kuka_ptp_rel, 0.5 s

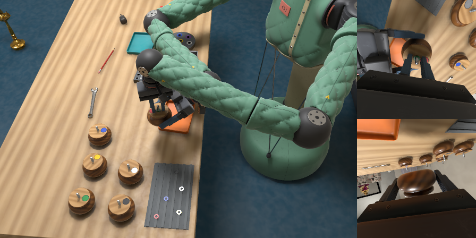R joints 75 18 -80 106 12 -104 87, 843 72 123, 87 -23 -44, 26 97 0, 89. L joints 89 30 -78 91 89 -101 -51, 842 72 163, -1 0 -100, 93 -37 0, 23. Torso joints 583. Camera 1167 835 1099, -29 -56 -77, -84 54 -7

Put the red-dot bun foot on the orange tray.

R: PTP_REL {A1 0.19, A2 0.68, A3 -0.06, A4 1.77, A5 0.35, A6 -1.08, A7 0.33}
R: GRIP(78.7)
L: PTP_REL {A1 5.10, A2 -0.08, A3 -0.12, A4 -2.53, A5 3.96, A6 -2.48, A7 -1.55}
L: GRIP(22.8)
SET_torso({t1 -6.2})
